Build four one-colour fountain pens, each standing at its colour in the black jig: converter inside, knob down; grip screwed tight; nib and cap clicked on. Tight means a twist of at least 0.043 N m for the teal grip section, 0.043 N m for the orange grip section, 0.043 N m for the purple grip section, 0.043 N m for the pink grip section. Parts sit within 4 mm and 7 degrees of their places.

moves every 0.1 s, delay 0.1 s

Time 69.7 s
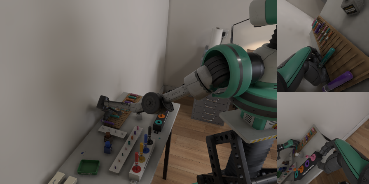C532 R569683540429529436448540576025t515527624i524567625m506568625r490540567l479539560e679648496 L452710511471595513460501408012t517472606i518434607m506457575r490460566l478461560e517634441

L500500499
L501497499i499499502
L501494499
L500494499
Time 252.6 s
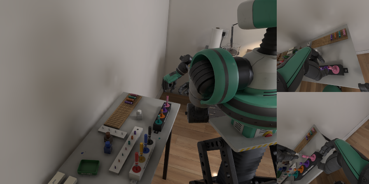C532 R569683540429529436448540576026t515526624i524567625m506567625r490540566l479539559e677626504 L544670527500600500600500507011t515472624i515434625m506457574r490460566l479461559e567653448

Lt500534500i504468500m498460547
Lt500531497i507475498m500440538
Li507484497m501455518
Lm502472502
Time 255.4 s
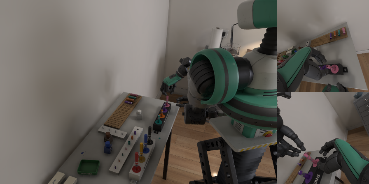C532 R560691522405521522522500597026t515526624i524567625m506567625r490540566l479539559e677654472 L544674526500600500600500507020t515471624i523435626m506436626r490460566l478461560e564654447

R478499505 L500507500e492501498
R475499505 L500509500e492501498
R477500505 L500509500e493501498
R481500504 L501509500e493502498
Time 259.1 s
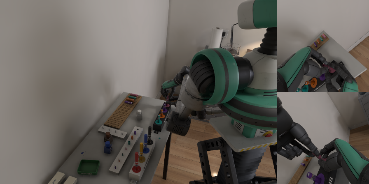C532 R545691525405521522522500597007t515534624i523556626m504556625r490542557l478541551e661655473 L544681526499600500582500443005t516464625i524445626m506443626r490460566l478461560e543657435

L499499499501559499500t501483493i498508496m500508496
L500499499501559499500t501484494r500500497l501500497
L500499500501559499500i498508497r500500497l501500497
L499499500500559499500t500486495r500500497
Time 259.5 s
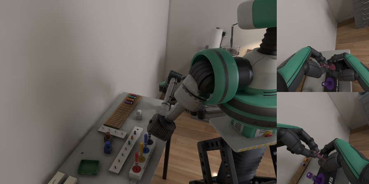C532 R545691526405521522522500597007t515534624i522556626m504556625r489542556l478541551e661655473 L544681526499600500513500401003t516462623i524445625m506443625r490460563l479461557e523652423

L498499500500559498500r500500497l500500498
L498499501500559498500r500500497l500500498
L499499501500559498500
Rt502526489 L499499502500559498500r500499498l500499498
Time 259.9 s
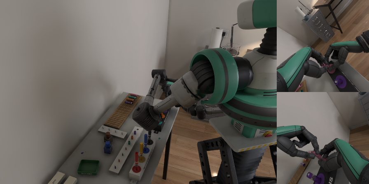C532 R545691526405521522522500597007t515534624i522556626m504556625r489542556l478541551e661655473 L543682526499600500434499425003t516462624i524445625m506443625r490460559l479461554e508641427

L499499502501559499500
L500498502501559499500
L500498501500559499500r499499499l500499499
L501499502500559500500
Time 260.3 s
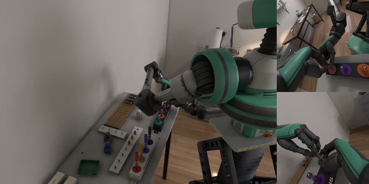C532 R545691526405521522523500597007t515534624i522556626m504556625r489542556l478541551e661655473 L543681526500600501400500498002t516462624i524446625m507444625r490459558l479460552e509635444

L501499502500559500500
L502499501500560500500r500499499l500499499e523473547
L502499501500560501500e519466542
L501499501500558501500e515463535
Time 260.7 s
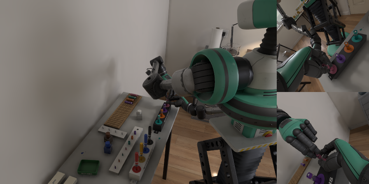C532 R545691526405521522523500597007t515534624i522556626m504556625r489542556l478541551e661655473 L544681527501600501432500573002t516462624i524446625m507444625r490458556l478459551e519627464

L501499501500549501500e512468526
Rt501526489 L501499500500539501500e509476518
L500499500500523500500
hold
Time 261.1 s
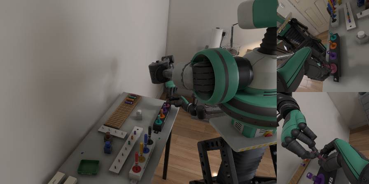C532 R545691526405521522523500597007t514534624i522556626m504556625r489542556l478541551e661654473 L544681527500600501490499599002t516462624i524445625m507444625r490458556l478458551e524614475

hold
L501499500500500501500
hold
Lt499489496i499506498m499506497r500499500
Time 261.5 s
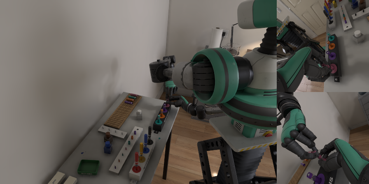C532 R545691526405521522522500597007t514534624i522556626m504556625r489542556l478541551e661654473 L544681527500600500493500600002t516462624i524445625m507444625r490458556l478458551e524613476

L500500501t500496499i500502499m500502499
L500500502500499500500t500501500i500499500m500499500r500501500
Lt500502500i499499500m500498500r500501500
L500499501500496500500t500502500i499499500m500498500
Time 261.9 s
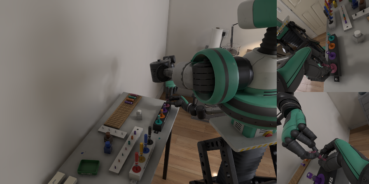C532 R545691526405521522523500597007t514534624i522556626m504556625r489542556l478541551e661654473 L544681527500600500492500600005t516463624i524443626m506442625r490458556l478458551e525613476

L500499501500485500500t500503500i499498500m500498500
L499500500500471500500t500506500i500494499m500495499r500500501l500501501
L498500500500457500500t499505500i500493499m500494499r500501504e480505486
L498500500500447500500t499504500i500493499m500496500l500501504
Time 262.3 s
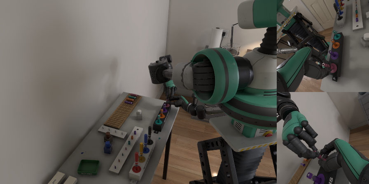C532 R545691526405521522522500597007t514534624i522556626m504556625r489542556l478541551e661654473 L544681528500600500465500594014t516467624i524439625m506438625r490459557l478459551e524614475

L498499499500442500500i500497500r500501507l501501503
L498499498500441500500i500500501l501501506e462508458
L498500498500441499500r500500504
Rt500526490i498484493 L498499498500441499500t500501501i500502500r500500502l500501504
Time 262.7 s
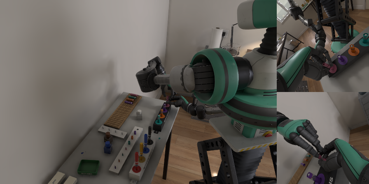C532 R545691526405521522522500597007t514534624i522556626m504556625r489542556l478541551e661655473 L543681527499600500408499539020t515470624i524434626m506435625r490460564l479460556e510617463

L499500497500441500500r500500502l500500502e467499448
L500500498500442500500l500500501
L501500497501447500500
L501500498501451500500
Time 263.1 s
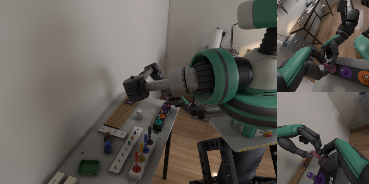C532 R545691525405521522522500597007t514534624i525555626m504556625r489542556l478541551e661655473 L542681527499600499409499458020t515471625i524436625m506435625r490460566l478461559e497617444

L501500497501455500500
L502500498500457499500
L502500498500458499500
Rt502527489 L502500499500456500500
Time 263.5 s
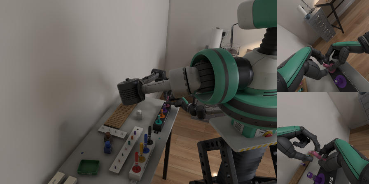C532 R545691525405521522522500597007t513533624i525555626m504556625r489542556l478541551e661655473 L543681526500600499452500412020t515471625i524436625m506435625r490460566l478461559e492615433

L501500500500453501500
L501500501500450501500
L501500501500446501500
L501500501500442501500
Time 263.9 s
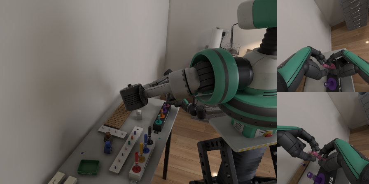C532 R545691525405521522522500597007t514534624i525555626m504556625r489542556l478541551e661655473 L543681526500600500517500401020t515471625i524436625m506435625r490460566l478461559e494621433

L502500501500440501500
L502500501499440501500
L501500501499441501500e545525538
L502501500498444500500e537509540
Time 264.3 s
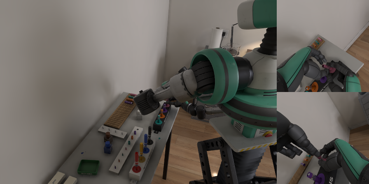C532 R545691525405521522522500597007t514534624i525555626m504556625r489542556l478541551e661655473 L544681526501600501584500446020t515471625i524436625m506435625r490460566l478461559e508634444

L503501500498454500500e513476546
L502500500498465501500e498457545
Rt503527489i495484493 L497499500498479501500e496466529
L498499499498491500500
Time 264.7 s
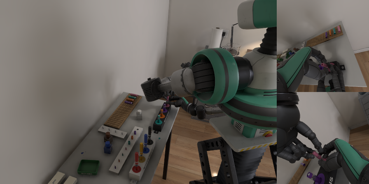C532 R545691525405521522522500597007t514534624i524555626m504556625r489542556l478541551e661655473 L545681527500600502600500503020t515471625i524436625m506435625r490460566l478461559e516628460

hold
hold
L500499499t500496500i500503500m500503500
L499499498499501500500t500494500i500505500m500505500
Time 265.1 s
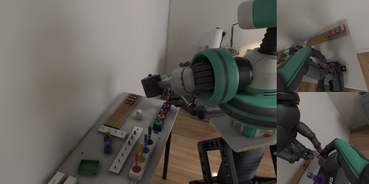C532 R545691525405521522522500597007t514534624i520555626m504556625r489542556l478541551e661655473 L544681526500600500600500507020t515471625i524436625m506435625r490460566l478461559e516625463

Lt500494500i500505500m500505500
L500500499500501500500t500494500i500505500m500505500
L500500500500501500500t500495500i500505500m500505500
Rt502527489i501484493 L500500500500504500500t500495500i500501500m500505500
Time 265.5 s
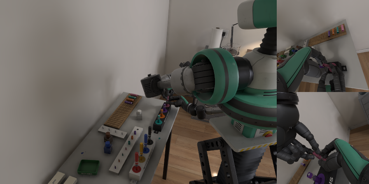C532 R545691526405521522522500597007t514534624i520555626m504556625r489542556l478541551e661655473 L544681526500600500600500506007t515464625i524441626m506442625r490460566l478461559e515625463

L499500500500515500500t500499500m500505500
L499500499500529500500t500495498i499504499m500502499
L499500499500543500500t501489496i499508498m500503498r500500498l500500499e471483480
L499500499501553499500t501485495i498508498m499504497r500500497l501500497
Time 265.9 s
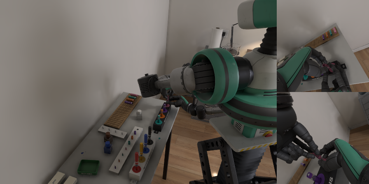C532 R545691526405521522522500597007t514533624i525555626m504556625r489542556l478541551e661655473 L544681526500600500597500477004t516463625i524442626m506445625r490460566l478461559e511623460

L498500499501557499500t501484494i498508497m499506497
L498499499500558499500t501483494i498508497r500500497e467476462
L498499499500559499500t501482493i498510496m500506497r500500497l501500498
L498499500501558499500l500500498
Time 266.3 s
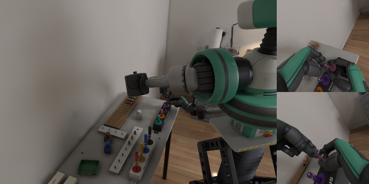C532 R545691525405521522522500597007t514533624i525555625m504556625r489542556l478541551e661655473 L543681525499600499551500414002t515461624i524443626m506446624r490460562l479461556e497615448

L499500500501553499500r500500497l500500498e484477475
Ri495484493m501488494 L499499500500549499500l500500498
L499499501500544498500t501484494r500499497l500499498e493478496
L499499501501538498500
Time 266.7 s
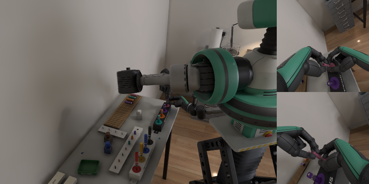C532 R545691525405521522522500597007t514533624i525554625m506556624r489542556l478541551e661654473 L543681525499600499479499402001t515460624i524443626m506446624r490460559l479460554e490605438

L499499501501534499500
Ri495484492m499490495 L499499501500534499500i497511496r499499498l500499498
L499499502500535500500
L499499502500536499500e506504515
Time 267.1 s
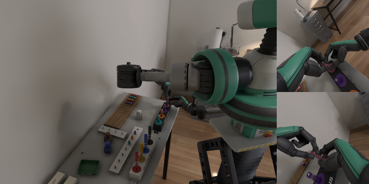C532 R545691526405521522522500597006t515533624i527554625m507556624r489542556l478541551e661655473 L542681526500600499434499424001t515460624i524443626m506446624r490459557l478459552e489600440

L500499502501537499500m500505498r500498499l500499500
Rt502528488i492483492 L500499502501543499500
L500499502500552500500e520512535
L501499502500558500500
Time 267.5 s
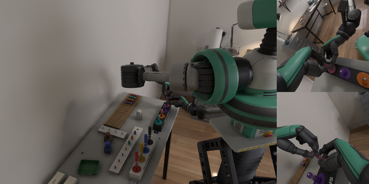C532 R545691526405521522522500597007t515533624i526554625m506556624r489542556l478541551e661655473 L542681526500600500404500472001t516460624i524442626m506446624r490457556l478458551e493604447

L501499503500560500500e534506548
L502500502500559500500
L502499501500559500500t500485494i498513495
L502500500500560500500e542498540
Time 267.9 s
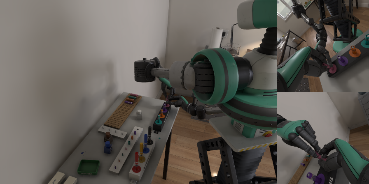C532 R545691526405521522523500597006t515534624i525555625m506556624r489542556l478541551e661655473 L543681527500600501415500552001t516460624i524442626m506446625r490457556l478458551e506607464

L501500500499560501500
L501499500499553501500
L501499500500543501500
L500500499500528501500
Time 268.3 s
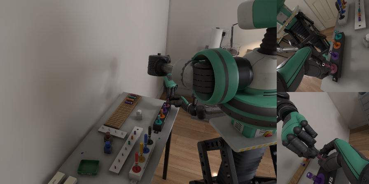C532 R545691526405521522522500597006t515534624i525555625m506556624r489542556l478541551e661655473 L544681527501600500476500597001t515460624i525443626m506446625r490457556l478458551e521606477

Rt503527489
hold
L499499500500500501500
Lt501488496i497510496m500504498
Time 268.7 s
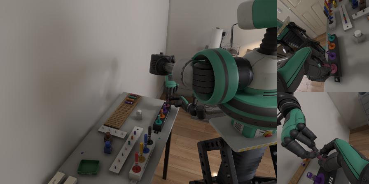C532 R545691526405521522522500597007t515534624i525555625m506556624r489542556l478541551e661655473 L544681527501600500493500600001t515460624i525444626m506445625r490457556l478458551e524606478

Lt501491497i497508497m500503499
Lt500496499i499504499m500502499
L500500501500499500500t500499500i501500500m500501500
Lt500501500i501499500m500499500
L500500501500498500500i500498500m500499500
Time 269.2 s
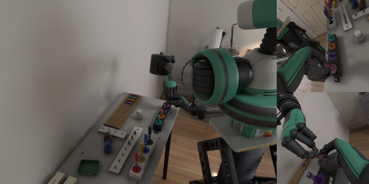C532 R545691526405521522522500597007t515534624i525555625m506556624r489542556l478541551e661655473 L544681527500600500492500600004t515462625i525442626m506444626r490457556l478458551e524606478

L499500500500489500500t500502499i499498499m500498499e498498499
L499500500500476501500t500504499i499497499m500496499
L498499500500461501500t500508500i499493499m500492499r500502504l501502503
L498500499500449500500m500492500r500501504l500501503
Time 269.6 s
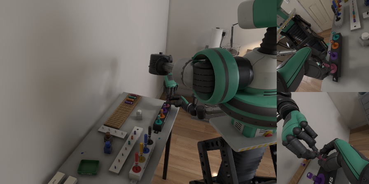C532 R545691526405521522522500597006t515534624i525555625m506556624r489542556l478541551e661654473 L543681527499600500470500595010t515465624i524439625m506440625r490457556l478458551e523605478

L497499499500443500500i499496500m500495500r500502507l500501504e462503471
L498499499500441500500i500500501m500499500l500501502
L499499499500441499500m500501500r500500504l501502504e458498457
L499499498500441499500i500502500r500500502
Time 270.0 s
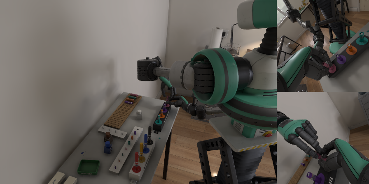C532 R545691526405521522522500597006t515534624i525555625m506556624r489542556l478541551e661655473 L542681527499600500410499544021t514470624i524434626m506434625r490460563l478460555e509607467

L499499497500441500500r500500502
Rt504528488m499490496 L500498497501441500500l500500502e471489455
L500499498501448500500r500500501
L501499498501457499500
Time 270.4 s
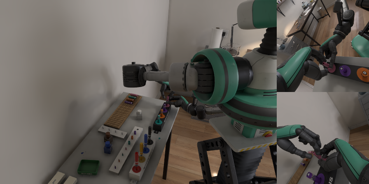C532 R545691526405521522522500597006t515534624i525555625m506556624r489542556l478541551e661655473 L542681526499600499407499464020t514471624i524435625m506435625r490459565l479461559e495605449

L501500498501463500500
L501499498500466500500
L502499499500467500500
L502500499500467500500
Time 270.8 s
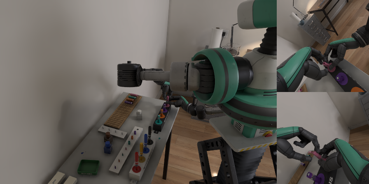C532 R545691525405521522522500597006t515534624i525555625m506556625r489542556l478541551e661655473 L542681526499600499437499422020t514471624i524436625m506435625r490459566l478461559e490600441

L502500499500467500500
L501500499500464500500
L501499500500459500500
L501499500500454501500
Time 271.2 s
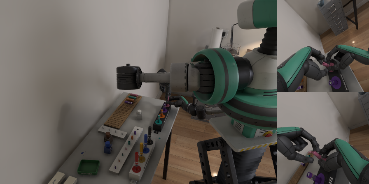C532 R545691525405521522522500597006t515534624i525555625m506556625r489542556l478541551e661655473 L543681525500600499482499402020t514471624i524436625m506435625r490459566l478461559e489601438

L501499501500448501500e512518522
L501500501500443501500
L502500501500441501500
L502500501499440501500e531522541
